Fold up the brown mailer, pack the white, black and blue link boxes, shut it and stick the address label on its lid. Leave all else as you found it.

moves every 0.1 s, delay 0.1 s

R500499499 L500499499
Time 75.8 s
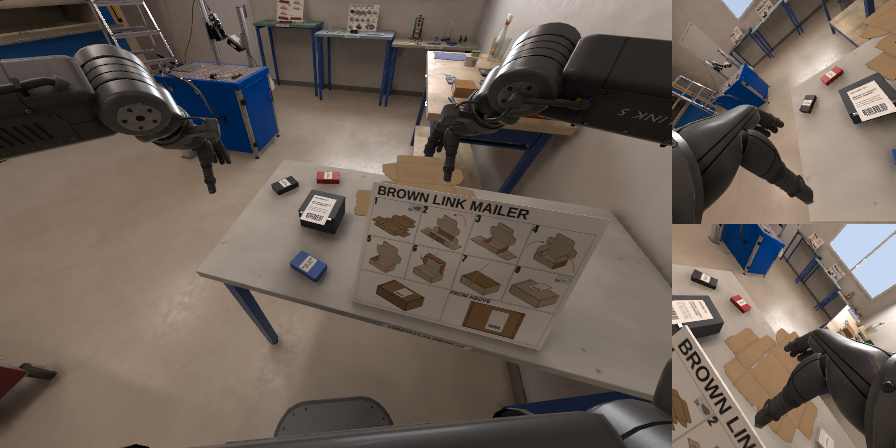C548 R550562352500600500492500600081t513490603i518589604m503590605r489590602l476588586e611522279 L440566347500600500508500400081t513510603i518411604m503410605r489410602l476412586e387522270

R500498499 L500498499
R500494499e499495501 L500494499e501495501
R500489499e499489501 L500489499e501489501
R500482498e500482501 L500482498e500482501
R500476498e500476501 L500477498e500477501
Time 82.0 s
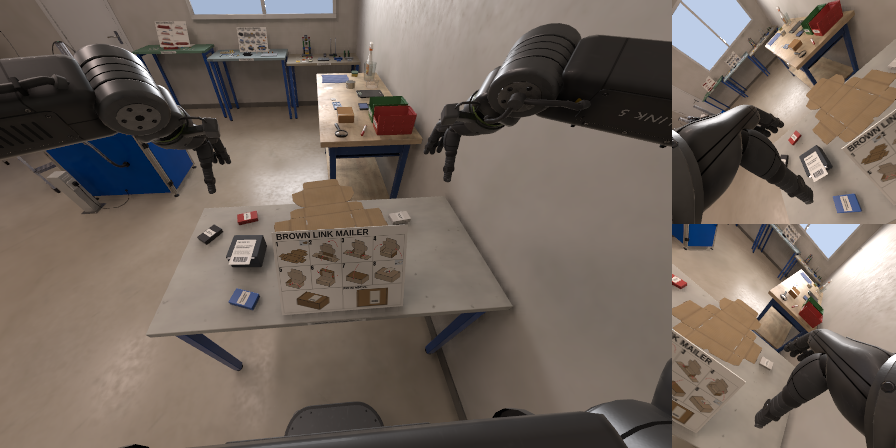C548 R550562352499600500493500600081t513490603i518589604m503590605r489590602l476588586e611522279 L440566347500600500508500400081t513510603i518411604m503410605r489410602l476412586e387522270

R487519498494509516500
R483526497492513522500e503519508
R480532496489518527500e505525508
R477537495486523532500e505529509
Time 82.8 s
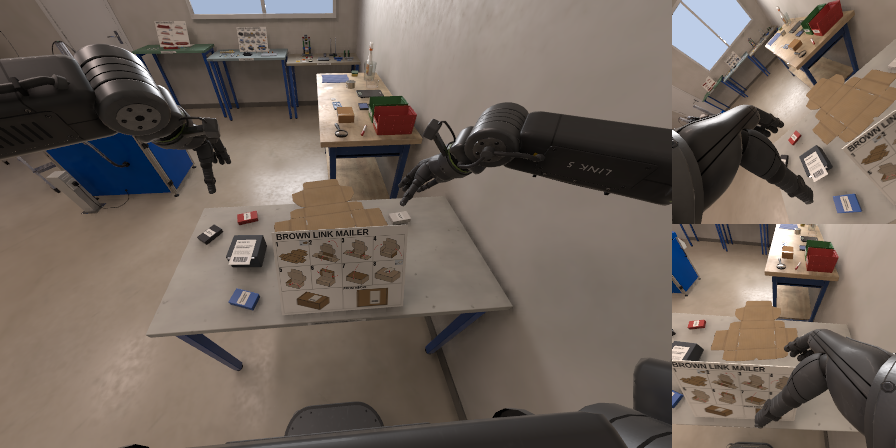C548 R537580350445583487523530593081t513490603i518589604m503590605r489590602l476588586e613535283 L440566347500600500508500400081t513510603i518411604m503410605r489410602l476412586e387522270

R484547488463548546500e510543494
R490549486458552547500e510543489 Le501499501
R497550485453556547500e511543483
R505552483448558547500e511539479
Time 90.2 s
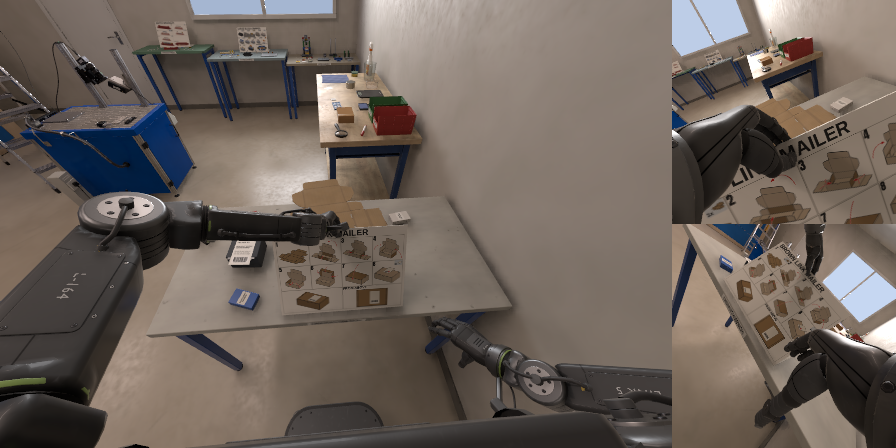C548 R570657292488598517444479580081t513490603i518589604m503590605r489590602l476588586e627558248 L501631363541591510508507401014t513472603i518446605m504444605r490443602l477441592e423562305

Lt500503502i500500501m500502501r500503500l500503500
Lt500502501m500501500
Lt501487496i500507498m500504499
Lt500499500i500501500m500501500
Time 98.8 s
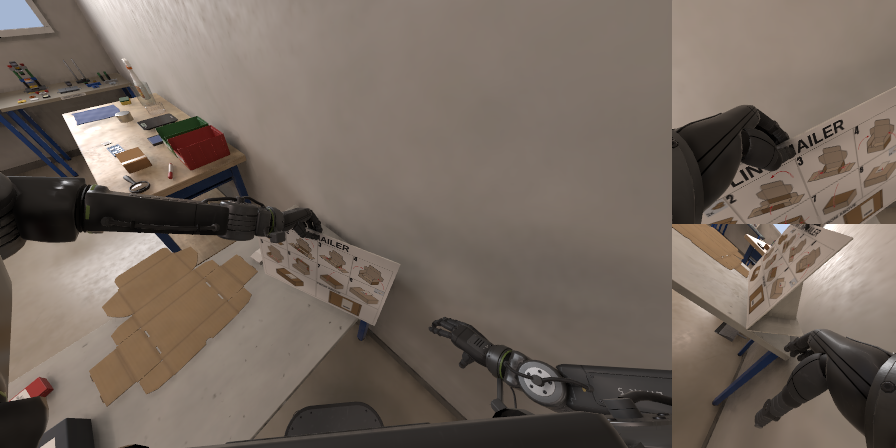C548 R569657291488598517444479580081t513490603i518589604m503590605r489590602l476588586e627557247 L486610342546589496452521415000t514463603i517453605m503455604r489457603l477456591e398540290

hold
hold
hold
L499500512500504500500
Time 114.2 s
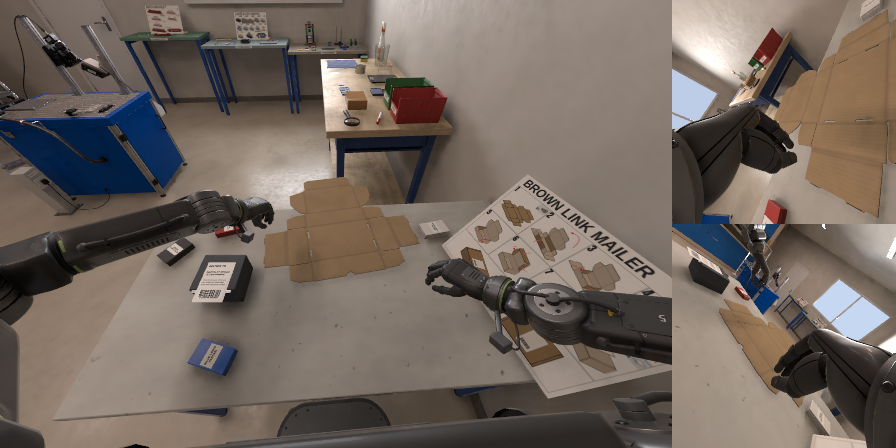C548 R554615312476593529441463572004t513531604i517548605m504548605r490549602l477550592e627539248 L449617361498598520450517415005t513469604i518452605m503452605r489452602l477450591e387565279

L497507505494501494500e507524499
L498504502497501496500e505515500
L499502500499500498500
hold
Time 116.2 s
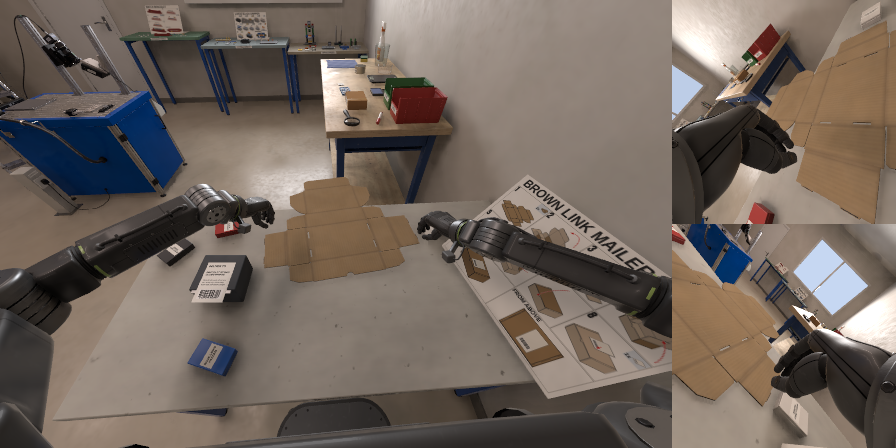C548 R560622357489595529461469587004t513531604i517548605m504548605r490549602l477550592e622569266 L449620363506599512451513414005t513469604i518452605m503452605r489452602l477450591e389574278

R473491522496492500500
R481492513497494501500
R490494506
hold
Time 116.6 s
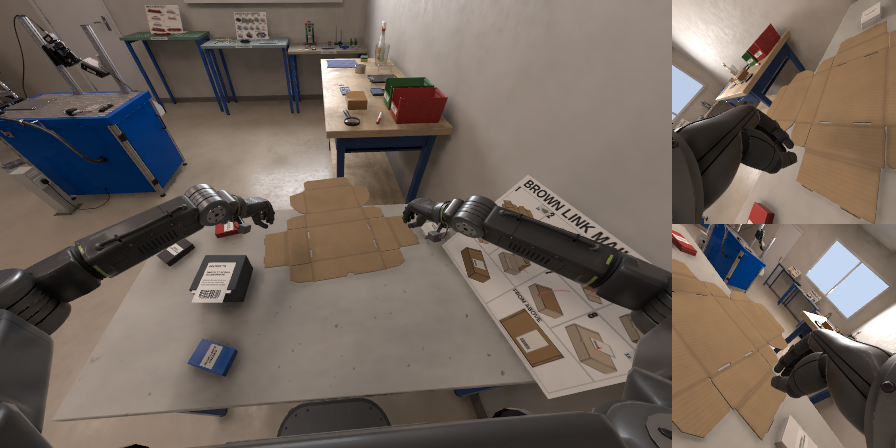C548 R552620364487596523454473585004t513531604i517548605m504548605r490549602l477550592e616572277 L449620363507599512451513414005t513469604i518452605m503452605r489452602l477450591e389574278

L500499499
hold
hold
R498505524499502499500t500504500i500495500m500495500r500495500l500495500 L500509521497500501500t500495500i500504500m500505500r500506500l500504500
R497511549498504498500 L500519542494500503500
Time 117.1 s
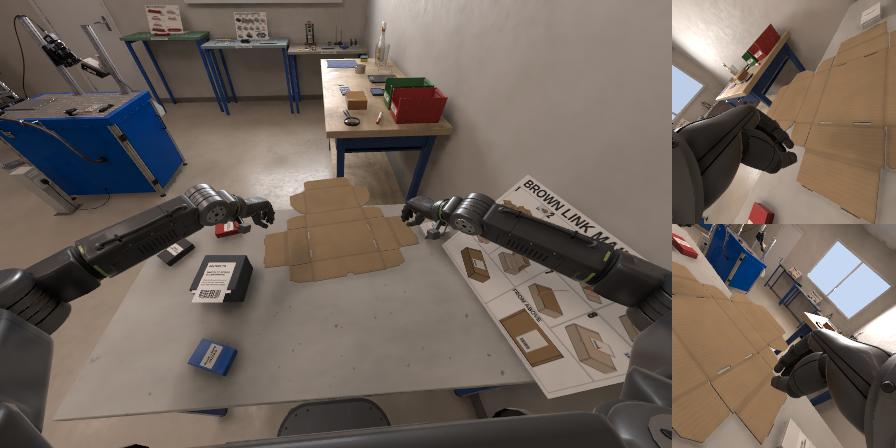C548 R551619365486596523453474584004t513531604i517548605m504548606r490548602l477550592e616572278 L449620363507599512451513414005t513469604i518452605m503452605r489452602l477450591e389574278

R495519570497506497500t500504500i500495500m500495500r500495500l500495500 L500531559492499505500t500495500i500504500m500506500l500505500
R495525576496508497500t500503500m500499499r500497500l500497500 L500540561492499505500t500496498m500502499l500504500
R495527575496508497500t501511496i500493497m500496498 L501549546494499504500t501485494i499508497m501504498
R496529570497508497500t503526487i499484493m500492496 L502554527496499503500t503473486i499515493m501507496
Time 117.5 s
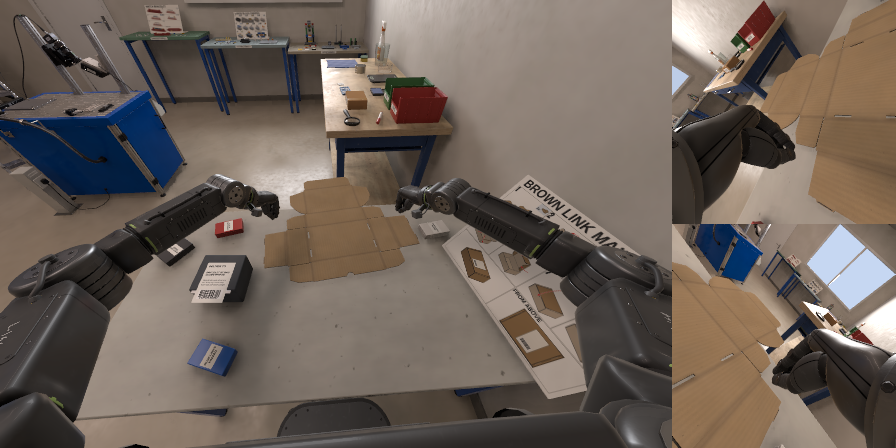C548 R550626386490598519458479588000t513534605i518544606m504543605r490543602l477544592e604576290 L448631381502600502451503413000t513464604i518455606m503458605r489458602l477456592e403576290

R495539554498506497500t504531482i498481491m501491496 L502542510t504472485i499517492m501508496
R495549537499505498500t503521490i499486494m501494498 L501524502t503481491i500512494m500505497
R496542518t502509495i500491496m500497498 Lt502492496i502508497m500502499
Rt500500499i501496499m498499500 Lt501502500i501503499m499500500
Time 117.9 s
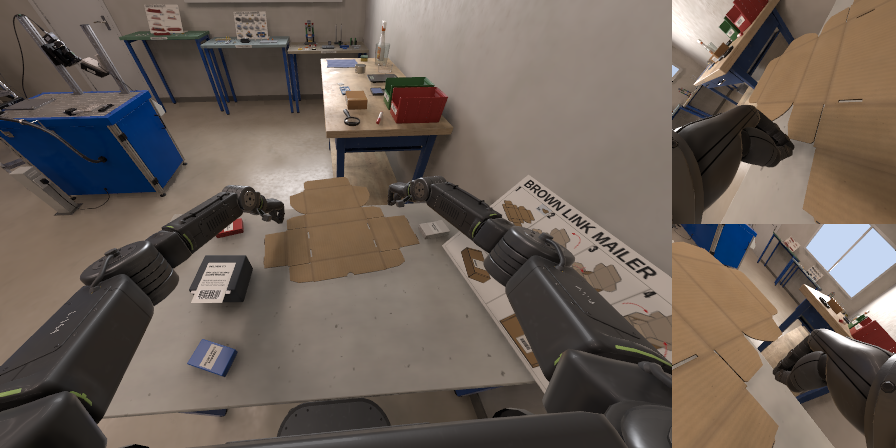C548 R549639404493599515463483591000t512539603i516544606m505541605r490542602l477544592e580581305 L449643386501600499451500413000t512459603i517455605m504458605r489458602l477456592e417581296

R500508500t500498499i502497499m499501500 Li500502500
R501501498501501499500
Lt500499499i500502499
L500499499
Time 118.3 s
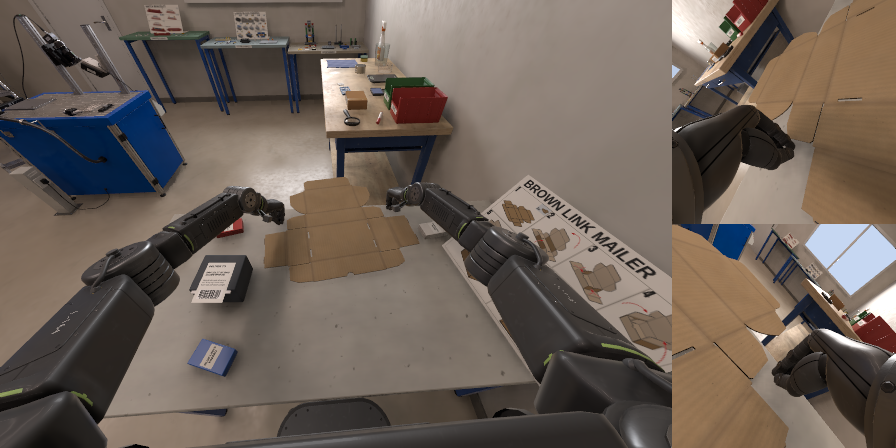C548 R549644405493599516464483592000t512536603i518542605m503541605r490542602l477544592e573583307 L449644386500600500451500413000t512463603i518455606m503458605r489458602l477456592e417582296

Li500502499
Rm500499500
Lm500501500
hold
R500498497 L501498498t500498500
R499497496
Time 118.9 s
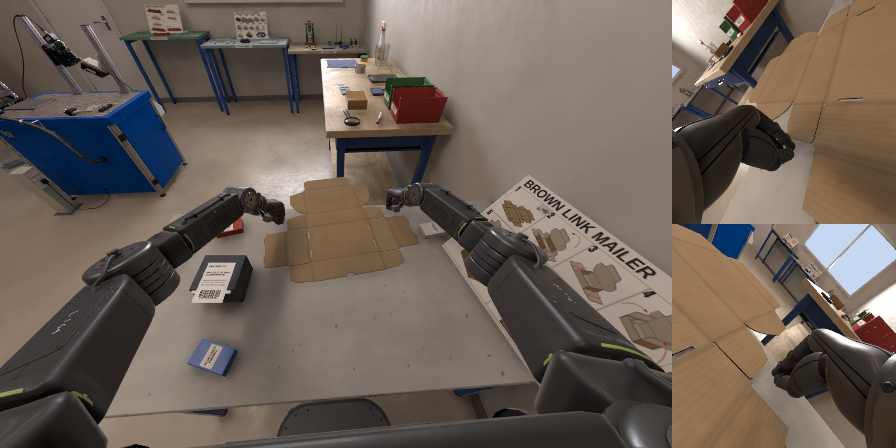C548 R549644405494598516465483592000t511535603i518541605m503541605r490542602l477544592e573583307 L449644386500600500451500413000t512463603i518455606m503458605r489458602l477456592e417582296

hold
R500498497 Li500503499
hold
Li499503499
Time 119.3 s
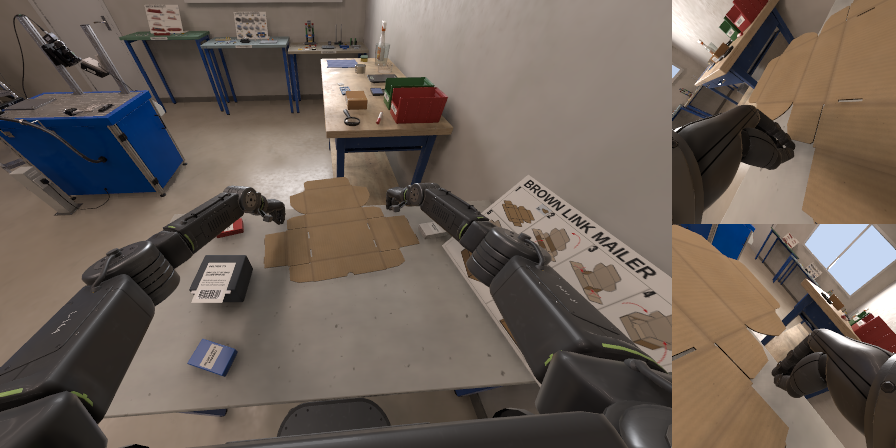C548 R549643405494598516465483592000t511535603i518541605m503541605r490542602l477544592e574583306 L449643386500600500451500413000t512463603i518455606m503458605r489458602l477456592e417582296

hold
R499502497i500501500 L500503497
R498509496 L501509496
R498514495 L501515495
R498515496 L501516496
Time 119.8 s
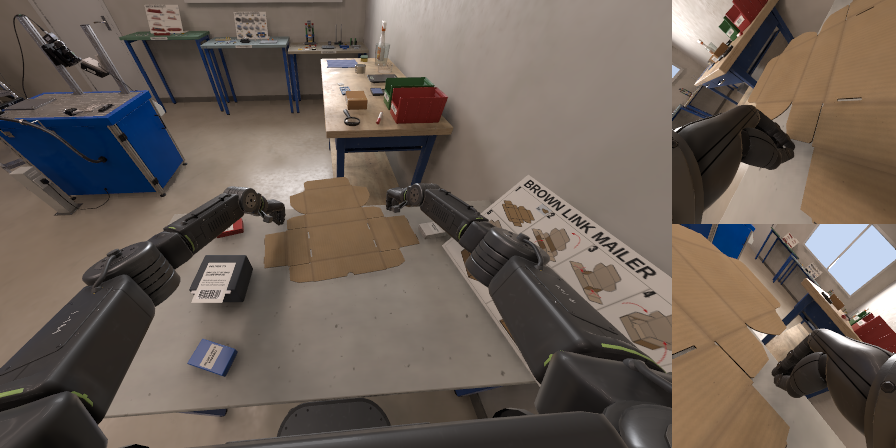C548 R549644405494598516465483592000t511535603i518541605m503541605r490542602l477544592e573584306 L449644386500600500451500413000t512463603i518455606m503458605r489458602l477456592e417582296

R499512497 L500513496
hold
hold
Rt501510497i500496499m500497499
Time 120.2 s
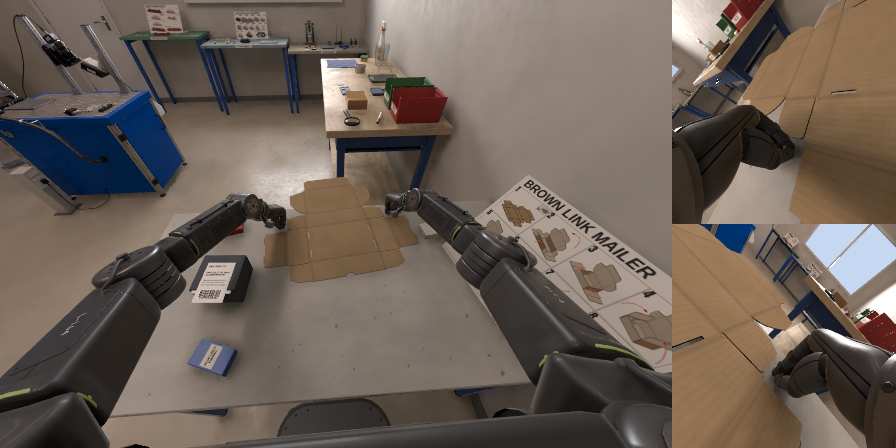C548 R548649405494598516465483592000t511535603i518541605m503541605r490542602l477544592e570585307 L449649385501600500451500413000t512463603i518455606m503459605r489458602l477456592e419584296

Rt504526487i499487494m501493496
Rt507538474i497479487m501489493
R499499497t508537473i498477486m501488493 L501501498
R496498494m501488492 L504500496
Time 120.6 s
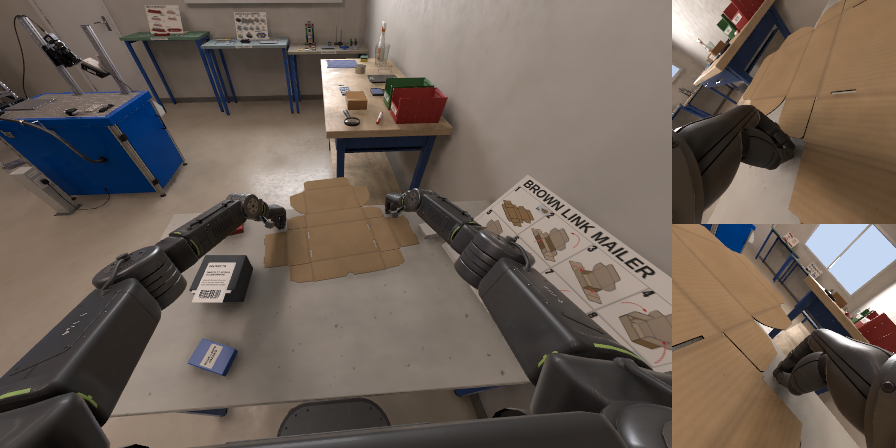C548 R548649405494598516465483592000t510539602i516541605m504541605r490542602l477544592e569585307 L449649385501600500451500413000t512463603i518455606m503459605r489458602l477456592e419584296

R494497490m501487492 L507499494
R497497486e524498493 L508499492500501500500
R500497483500502500500t509533474i498480487 L507499492500502500500
R504498480500503500500 L505499493500503500500
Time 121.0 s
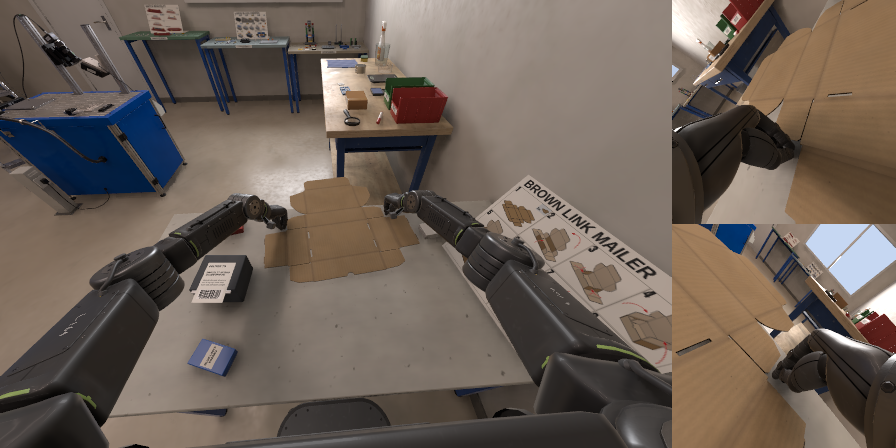C548 R547649403494598516465483592000t511543601i517538604m502542605r490542602l477544592e574586305 L451649384500600500451500413000t512463603i518456605m503459605r489458602l477456592e418584295

R505498478500504500500t507526481i499484491m502489494 L505499493500504500500
R507499475500504500500t504518488i499488495m502491496r500498500l500499500 L505499492500505500500
R508500472500505500500t503511493i500493497m501493497 L506499491500506500500
R509500468500506501500t501503498i502496499m500495498r500500499l501500500 L507499490500506500500e498498499
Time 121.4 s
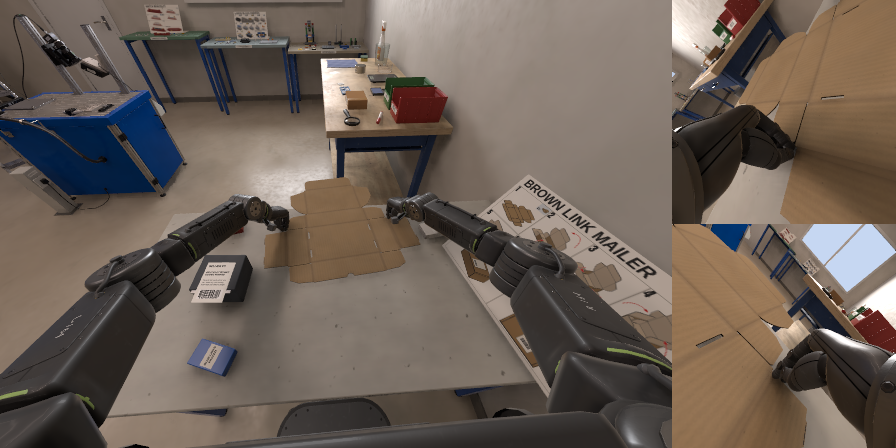C548 R549648396495598517468482593000t511545600i517539604m503543606r490542602l477544592e584585301 L453648382500600500448500415000t512463603i518456605m503459605r489458602l477456592e417585295

R510500464500507501500t500495500i503501500m500498499r500499500l500497500 L508499489500507500500
R511500460499508501500t499495501i502502501 L509499488500508500500t501493497i500505498m501502499
R512500457499509500500t499496500r500497500l500497500 L511499487500509500500t502484493i499510496m501504498
R512500454499510500500t498497500 L512499486500509500500t503478490i499513494m501506497
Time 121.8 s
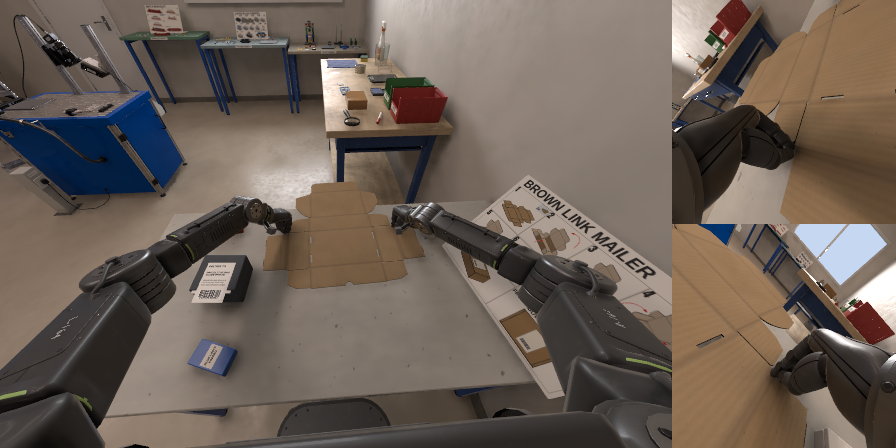C548 R552648386496598517476482595000t512541600i520539605m503542605r490541602l476541592e595587293 L455649379500600500441500419000t512463603i518456605m503459605r489458602l477456592e415584294

R513500452500510500500i501501500r500501500l500502500 L513499485500510500500t504476488i498515493m500506496
R512499451500510500500m500498499r500502500l500502500 L514499485500510500500t504475486i498517492m500507496
R512499451500510500500m500499500r500503500l500504500e525498469 L514499485500510500500t505475483i496517491m501508495
R511500451500510500500i501503501r500502500 L514499485500510500500t505480485m502507496
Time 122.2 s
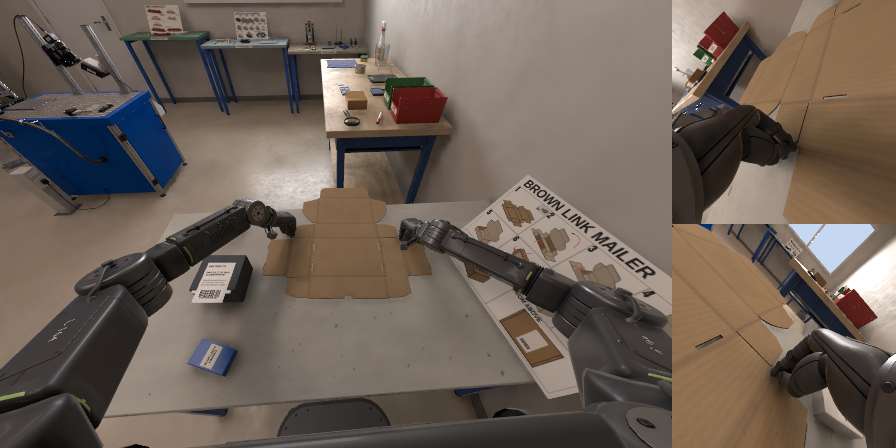C548 R556648373498598518485482597000t512540600i520539605m503541605r490539602l477541592e604589282 L459649375500600500434500425000t512455601i520459604m503459605r489458602l477456592e414585293

R511500453499510500500 L514499485500510500500t505484490i498512494m501506497
R509501455499509500500 L514499486500509499500t502493496i500506496m499503498
R508501459499508500500t497498500 L513499487500508499500t501500501i500501498m499497501
R507501463499507500500t497497500i501502501 L512499488500507499500t500510506i500496500m500495502
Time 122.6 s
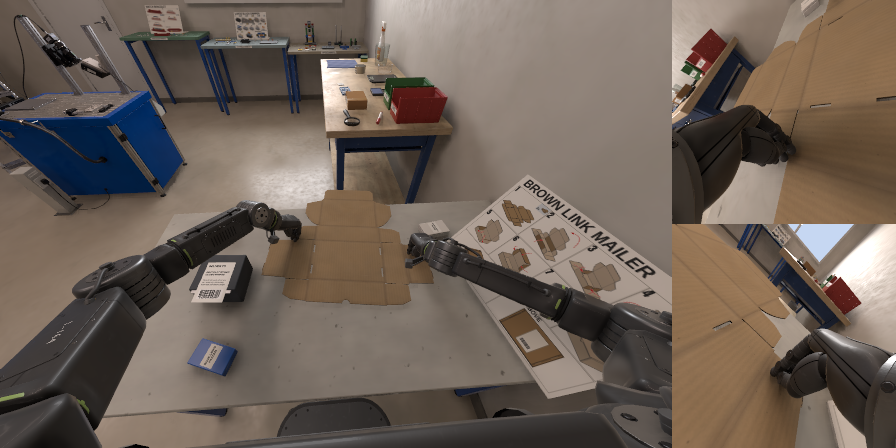C548 R560648356500598518498482598000t512540600i520540605m503541605r490542602l477544592e612587272 L464648371500600500425500434000t512449598i519463603m503464602r489458602l477456592e413586292

R506500467499506500500 L510500489500507500500t499513507i499493502
R505501472499506500500 L509500490500506500500i500496501
R504500475499505500500 L508500491500505500500
R504500479500504500500m501500500 L507499492500504500500t498512504i501499501m500496502
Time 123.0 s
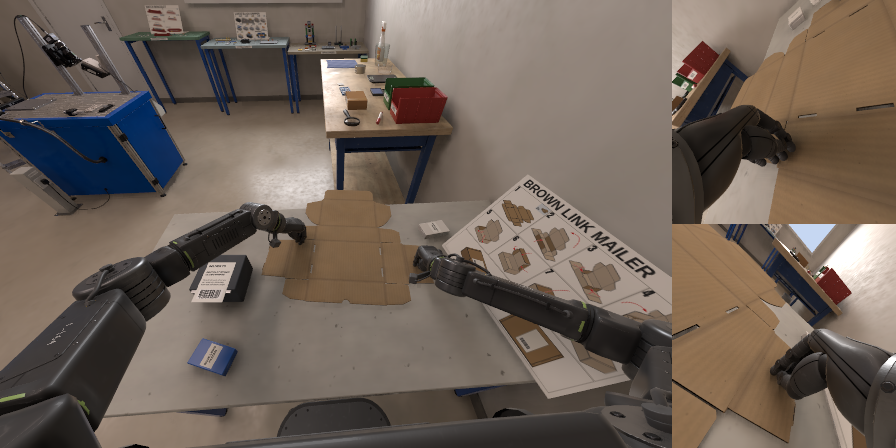C548 R562648344501598518505482598000t512539599i521541605m503540605r490542602l477544592e616586266 L468649367500600500420500440000t513450601i519459602m503462602r489458602l477456592e413587292

R503500481500503500500t497498501 L506499493500504500500
R502500487 Lt497512504i501499502
hold
R499500497499501500500t496499501 Lt496512504i501498502
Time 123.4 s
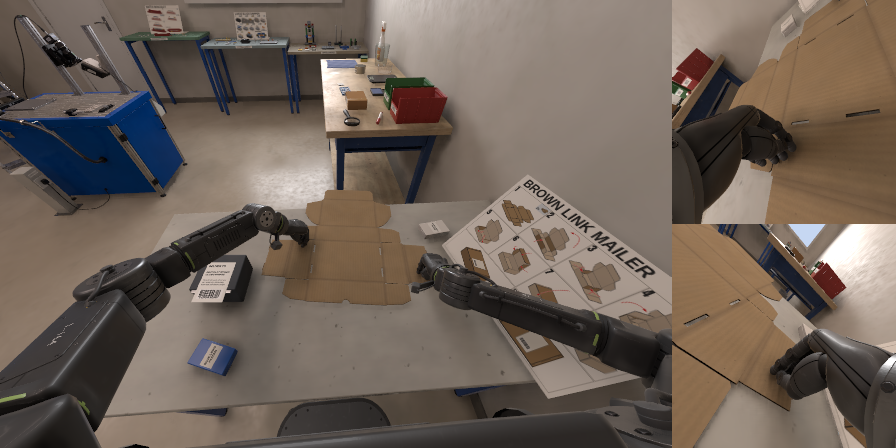C548 R564648338502598518509482598000t512539599i521542606m504540605r490542602l477544592e617584263 L470648365500600500417500444000t513450601i520459603m504462602r489458602l477456592e413587292

R499500499 Lt496513504m500496503
Li502498501
Lt495513503i502497501
Lt495509502i502499501
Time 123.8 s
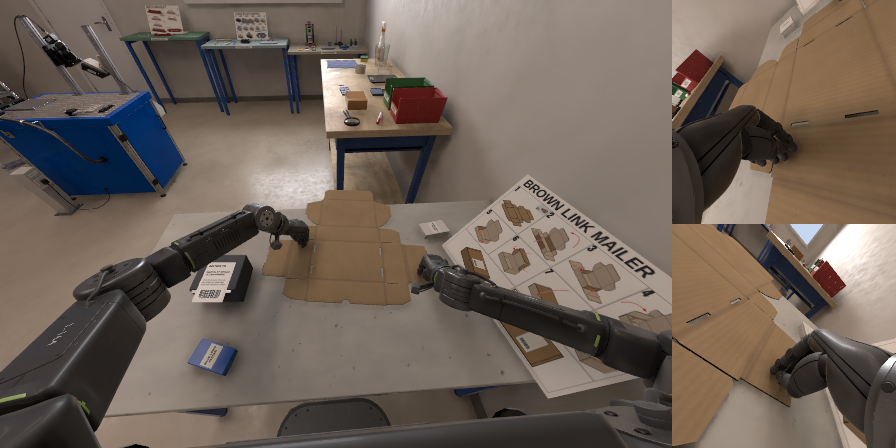C548 R564648338502598517510483598000t512539600i521542606m504541605r490542602l477544592e617584263 L470648365500600500417500444000t513452601i520460604m504463602r489458602l477456592e413587292

Ri499499499 Lm499496502
hold
Lt494508502
Ri500499500
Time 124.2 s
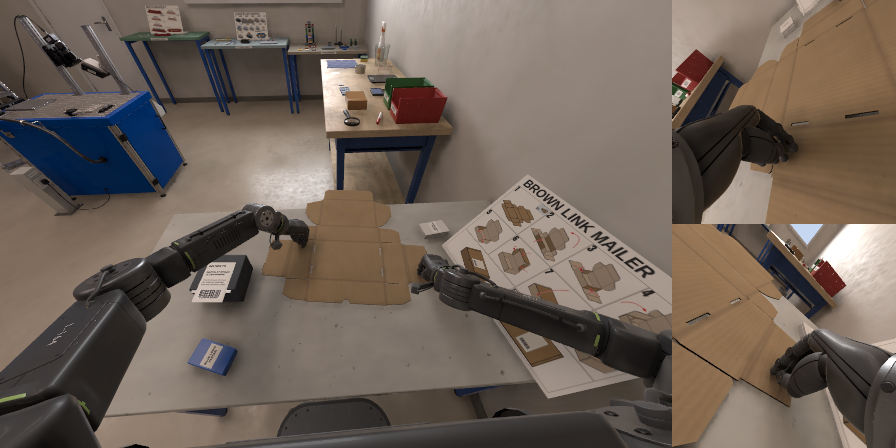C548 R564648338502599517510483598000t512539600i521542605m504541605r490542602l477544592e617584263 L470648365500600500417500444000t513453601i521461604m504464602r489458602l477456592e413587292

Lt495507502i502498501m500495503
R500499500500499500500 L499500499500499500500
R499491506498493499500t496497501i499499500m500501500r500501500 L492491506500494500500t495509502i502497501m500494503r500499500l500499500
R498481515496485499500t496494501i500502501m500504500r500503500l500503500 L483481515500487500500t494513503i502495501m499491503r500497500l500497500
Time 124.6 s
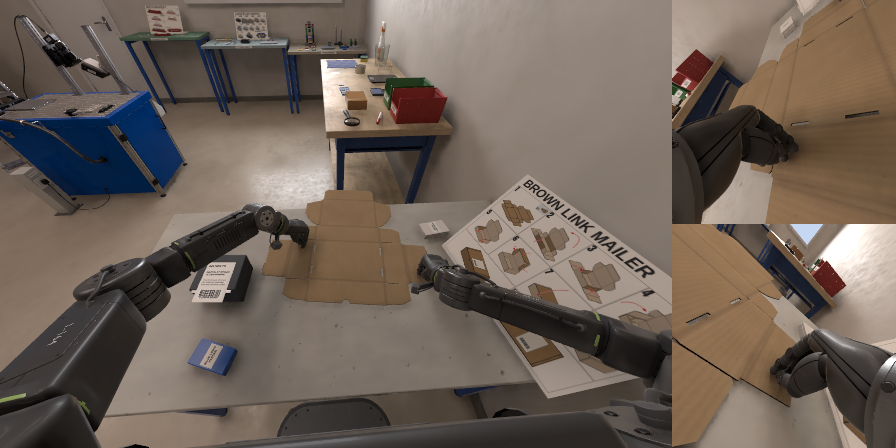C548 R564648338502599517510483598000t512539600i521542605m504541605r490542602l477544592e617584263 L470648365500600500417500444000t513453600i522461604m504464601r489458602l477456592e413587292

R496480532494478498500t496491501i499505501m500506500r500505500l500505500 L471483527500482500500t494516503i501492501m499489503r500495500l499495500
R495486548493475499500i499505501r500505500e492489531 L462494535500481500500t494516504m499488504r500495500l500495500
R493493560492473499500t497495501e482496542 L467503530500486500500
R492496566492473499500t500498501 L479505518i499498500
